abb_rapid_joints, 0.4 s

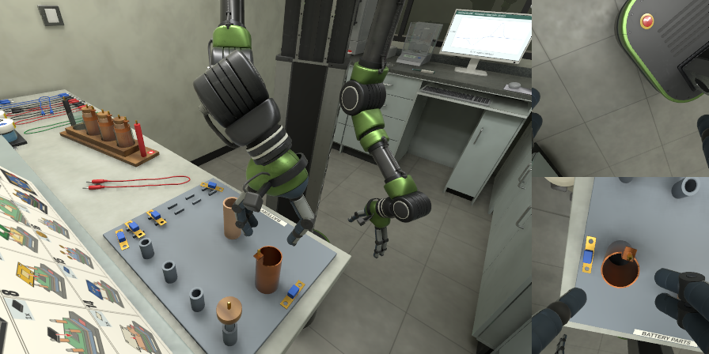R joints -26 33 73 35 -86 120, 596 105 1009, 0 0 -100, 0 -100 0, 57, tips 0 -37 145, 12 37 147, -12 37 147. L joints 46 -12 69 -1 -106 -1, 167 316 673, -11 -10 -99, -69 -71 15, 126, tips 0 75 145, 12 -74 147, -12 -74 147. Torso joints 733. Base. Camera 912 194 1337, -79 -26 -56, -35 93 6
T_ROB_R: MoveAbsJ [-26.4,32.5,72.8,35.2,-85.8,120.0], vmax, fine, tool0;
T_ROB_R: g_MoveTo 57.0;
T_ROB_R: Set_thumb [0.0,-37.4,145.3];
T_ROB_R: Set_index [11.5,36.6,146.6];
T_ROB_R: Set_middle [-11.5,36.6,146.6];
T_ROB_L: MoveAbsJ [46.3,-11.7,69.3,-1.1,-106.0,-0.5], vmax, fine, tool0;
T_ROB_L: g_MoveTo 126.1;
T_ROB_L: Set_thumb [0.0,75.2,145.4];
T_ROB_L: Set_index [11.5,-74.1,146.5];
T_ROB_L: Set_middle [-11.5,-74.1,146.5];
Set_torso [732.5];
Set_base [0.0,0.0,0.0];

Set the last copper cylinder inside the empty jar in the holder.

T_ROB_R: MoveAbsJ [-26.5,31.8,67.2,35.5,-80.5,116.3], vmax, fine, tool0;
T_ROB_R: g_MoveTo 57.1;
T_ROB_R: Set_thumb [0.0,-37.1,145.8];
T_ROB_R: Set_index [11.5,37.0,146.8];
T_ROB_R: Set_middle [-11.5,37.0,146.7];
Set_base [0.0,0.1,0.0];
